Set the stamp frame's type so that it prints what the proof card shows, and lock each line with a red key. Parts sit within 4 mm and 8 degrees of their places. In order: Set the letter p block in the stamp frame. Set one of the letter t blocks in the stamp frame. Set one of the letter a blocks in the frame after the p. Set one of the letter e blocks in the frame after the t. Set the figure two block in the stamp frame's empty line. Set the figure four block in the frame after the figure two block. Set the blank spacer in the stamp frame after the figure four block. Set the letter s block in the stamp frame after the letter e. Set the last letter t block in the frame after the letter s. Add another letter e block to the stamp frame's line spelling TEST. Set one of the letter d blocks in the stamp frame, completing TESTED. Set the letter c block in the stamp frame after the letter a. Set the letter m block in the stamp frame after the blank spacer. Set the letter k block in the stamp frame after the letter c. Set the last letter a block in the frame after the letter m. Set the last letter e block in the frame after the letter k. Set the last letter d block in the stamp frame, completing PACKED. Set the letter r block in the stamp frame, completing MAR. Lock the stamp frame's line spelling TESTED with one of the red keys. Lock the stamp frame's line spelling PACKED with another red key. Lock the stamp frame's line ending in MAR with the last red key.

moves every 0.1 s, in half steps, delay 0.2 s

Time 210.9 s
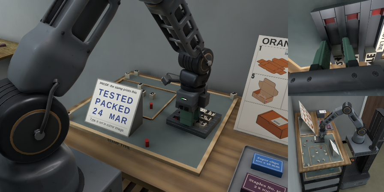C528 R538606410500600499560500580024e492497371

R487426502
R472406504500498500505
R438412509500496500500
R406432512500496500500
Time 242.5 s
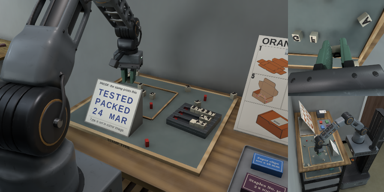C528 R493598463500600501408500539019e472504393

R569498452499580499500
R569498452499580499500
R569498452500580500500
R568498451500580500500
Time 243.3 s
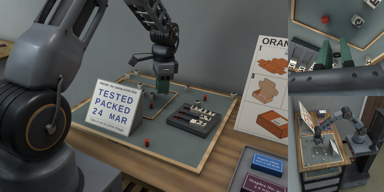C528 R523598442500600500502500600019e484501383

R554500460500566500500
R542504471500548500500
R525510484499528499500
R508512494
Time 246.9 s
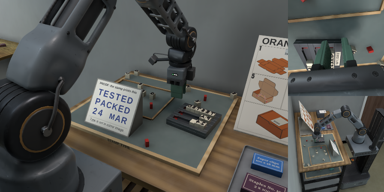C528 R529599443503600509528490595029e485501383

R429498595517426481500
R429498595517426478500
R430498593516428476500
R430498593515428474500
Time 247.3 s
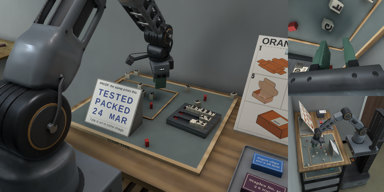C528 R514598463507597525472478594029e478503390

R429498595515428468500
R430496593514430467500
R432496592514434467500
R440498583514440467500
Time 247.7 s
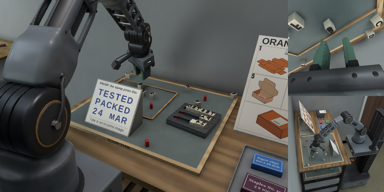C528 R499598484510591539424482563029e471508397

R450502568510452471500
R469504547506470481500
R489506525502486491500
R499506510503496497500
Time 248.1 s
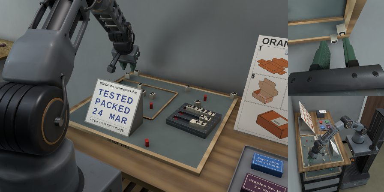C528 R486597500512586550404498527029e465514403

hold
hold
hold
hold
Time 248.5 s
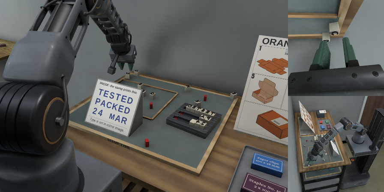C528 R486598502513585552403500523029e465515404

hold
R503514508
R505526518499498501500
R507532522
R504528520
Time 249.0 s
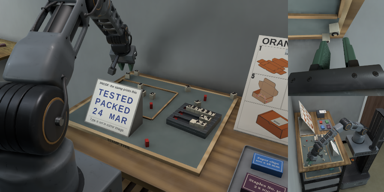C528 R486601504512585552403500523029e466519406

R502522513
R502516510
hold
hold
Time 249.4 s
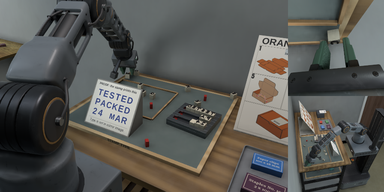C528 R487606507512585551403500522029e467524408

hold
R500500500500500500484
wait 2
R500500500
hold
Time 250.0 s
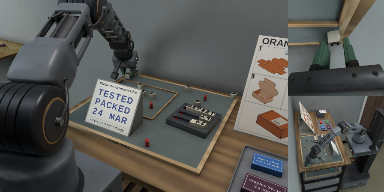C528 R487607508512585551403500523029e467525408

hold
hold
hold
R500500500500500500493
R500500500500500500504
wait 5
R500484500
R503466497
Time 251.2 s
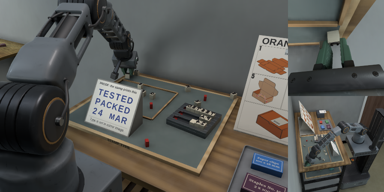C528 R487607508512585551403500523019e467525409

R510452482499494499500
R523452462496486499500
R540466434494476500500
R556486410492468500500
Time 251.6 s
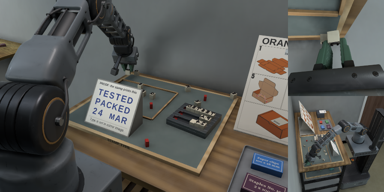C528 R489599505511585551402501519019e468517404

R564498399492464500500
R563500396492462500500
R563500393493460499500
R566500393494460500500
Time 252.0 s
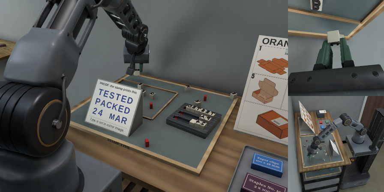C528 R500596486499588548400501496019e476506394

R565500394496460502500
R565500394497460503500
R563500393499460504500
R565500394500460503500
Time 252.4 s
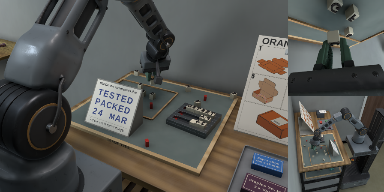C528 R514596463485589543406500467019e485501384

R565500394503460503500
R565498394504460504500
R565498394503460505500
R564500399504462504500
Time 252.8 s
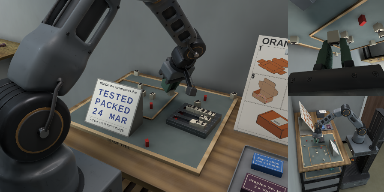C528 R528596440472588538419500441019e494500374

R553504413504468504500
R539506435504476504500
R522510463503486503500
R509514487
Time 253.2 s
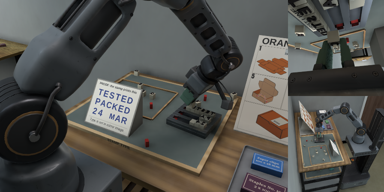C528 R540596420460585533437500423019e502503368

hold
R500502500
hold
hold
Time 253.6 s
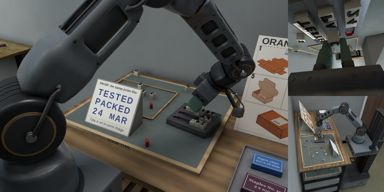C528 R542597417458585532440500420019e504505368

R501508501500498500500
R501516501
R501518501
R501516499
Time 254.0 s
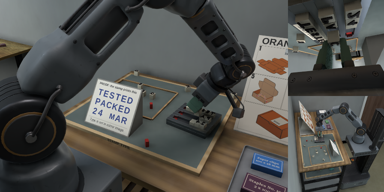C528 R542599417458585532441500419019e505506368

R501514499
R501514499
R501514499
R501512499
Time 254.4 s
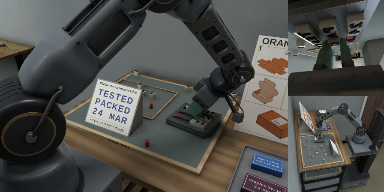C528 R542602417458585532441500419019e506507369

hold
hold
R500500500500500500510
R500500500500500500505
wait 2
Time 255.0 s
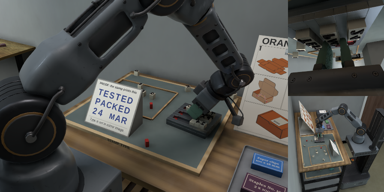C528 R542604417458585532441500420019e507508369

hold
hold
R500498500
R501484501
R500470506497502500505
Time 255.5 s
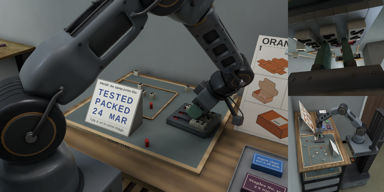C528 R542604417458585532441500420024e507508369

R503466527493508496500
R503472554487516494500
R505484588480528490500
R507496613475538489500
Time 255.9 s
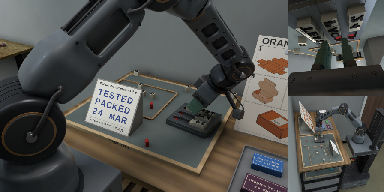C528 R543598421460587530437498422024e503506371

R509504626475542486500
R510504627475544483500
R507502627479544481500
R507504624482544481500
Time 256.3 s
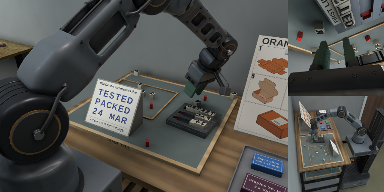C528 R544597445476594523418493443029e500514384

R507506606485538484500
R506508580489530488500
R504510547494518492500
R501510520498508496500
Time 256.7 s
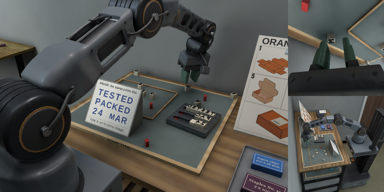C528 R546597469493599514405498470029e498533398

R502506504
hold
hold
R500500500
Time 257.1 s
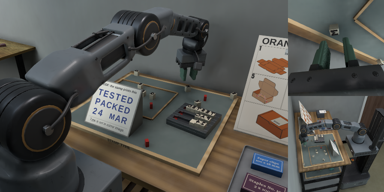C528 R546599473497599513403500476029e498537399

R500502500
R500516503500502500500
R499532504
R499538504501502499500
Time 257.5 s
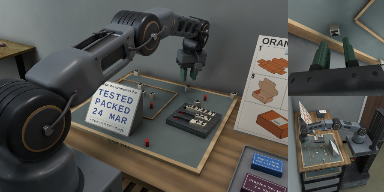C528 R546600473497599513403500476029e498538400

R499534504501502499500
R500526503500502500500
R500518503
hold
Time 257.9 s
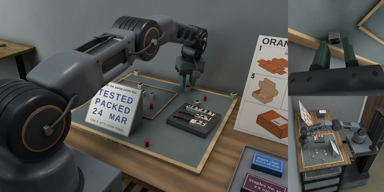C528 R546608474497599513402500478029e498542401

hold
hold
R500500500500500500484
R500502500
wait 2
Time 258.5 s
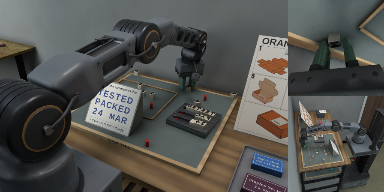C528 R546609475497599514402500478029e498543401

hold
hold
hold
hold
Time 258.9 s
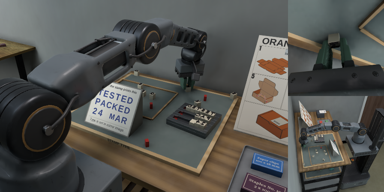C528 R546609475497599514402500478019e498543401

R500500500500500500493
R500500500500500500504
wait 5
R500484500
R500468497
R498452482500494500500
R492448461500486500500
R486462431500476500500
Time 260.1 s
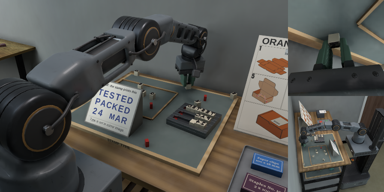C528 R546603473497599513403500476019e498537400

R482482406497470500500
R478494389497464500500
R478496381499462501500
R476498377499460501500
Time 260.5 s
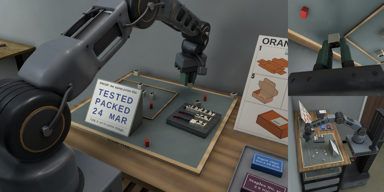C528 R542598455495599512410501456019e495514389

R476498380499460501500
R476498382499460501500
R478498384499460501500
R482500403499468501500
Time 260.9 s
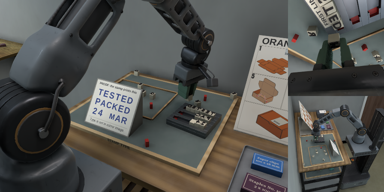C528 R537597429491599510426501432019e492500376

R486504429499476501500
R493510459499486501500
R496512483
R500508497500498500500
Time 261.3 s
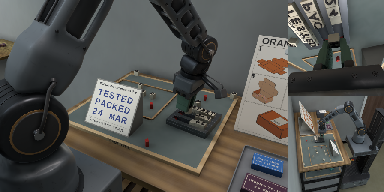C528 R534598413489599508440500420019e490494368

R500504500
hold
hold
R500510500500502500500
R500518500
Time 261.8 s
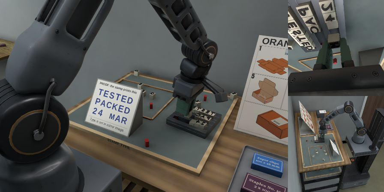C528 R534599413489599508441500419019e490494368

R503520500500502500500
R504518498
R503516497
R501514499
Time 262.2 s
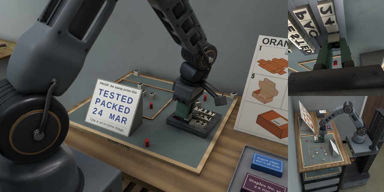C528 R534603413489599508440500420019e492496370

R500512500
R500510500
R501506499
hold
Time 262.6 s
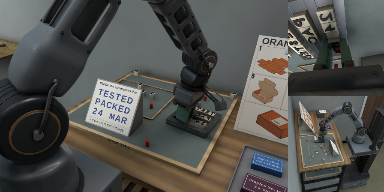C528 R534606413489599508440500420019e493497370

hold
hold
R500500500500500500510
R500500500500500500505
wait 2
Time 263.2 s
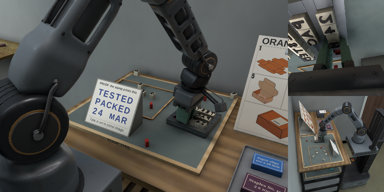C528 R535606412489599509440500420019e493497371

hold
hold
R500492500
R499478501
R489466509494506500500
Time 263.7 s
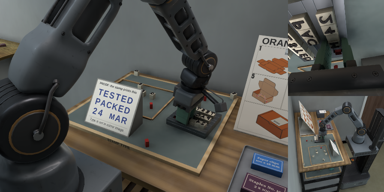C528 R535606412489599509440500420024e493497370

R473462521486518498500
R450470538474532496505
R425486557461546492500
R410496567454556488500
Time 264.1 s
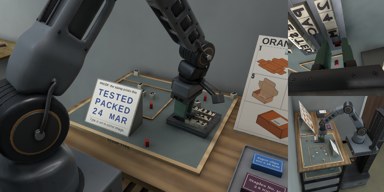C528 R531599415490600502433495426024e487494372

R405500571454560483500
R405498571455560479500
R406498572455558473500
R416500564460550473500
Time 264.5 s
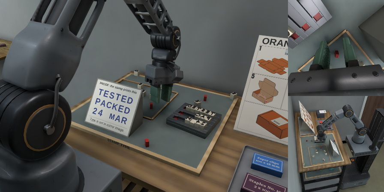C528 R511598430495596473409485462029e479501387

R432502549469540475500
R455502529481528483500
R478506513491514492500
R494506500
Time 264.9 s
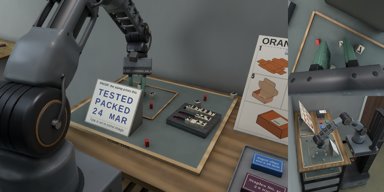C528 R495598442499586449400498498029e472512400

R500504497
R500502497500500500500
hold
hold
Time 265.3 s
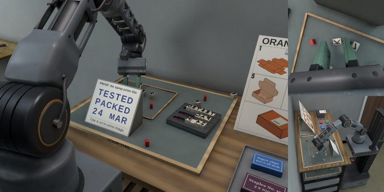C528 R493598443499585447400500502029e472513400

R501514490
R500528482
R500532479
R500528482
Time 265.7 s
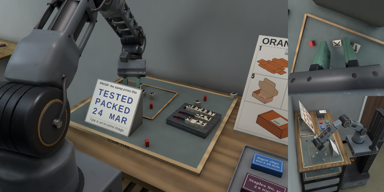C528 R493602441499585447400500502029e472513400

R501522484
R499514489500500500484
R500508494
hold
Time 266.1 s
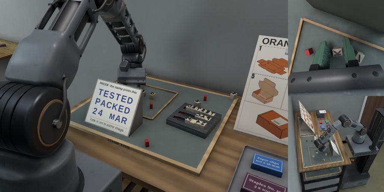C528 R493606438499585447400500502029e473513400

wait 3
R500500500500500500493
R500500500500500500504
hold
hold
R500484500
R503466500501502499500
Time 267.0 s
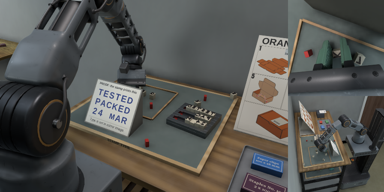C528 R493607437499585447400500502019e473513400

R510452495505512497500
R519450493509524492500
R535466488516542488500
R544488483522558485500
